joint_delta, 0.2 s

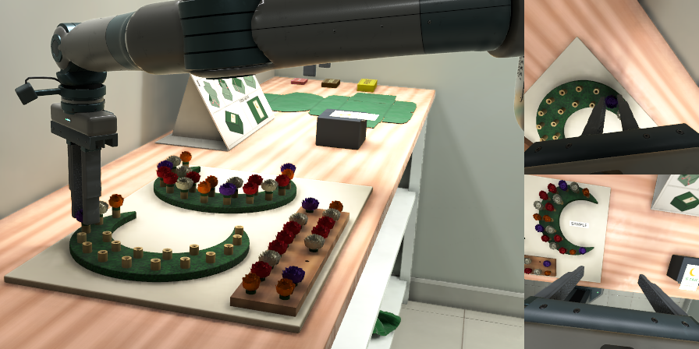R joints 111 56 -104 119 -79 88 -119, 517 -301 1102, 0 0 -100, 0 -100 0, 128. L joints 83 26 -93 62 -93 81 -86, 757 228 917, 0 0 -100, 84 -55 0, 27. Torso joints 770. Base. Camera 179 1230 1317, 27 -92 -28, -96 -29 4

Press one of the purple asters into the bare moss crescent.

R501501500501500500501500 L501501501502500500501473 B500500500
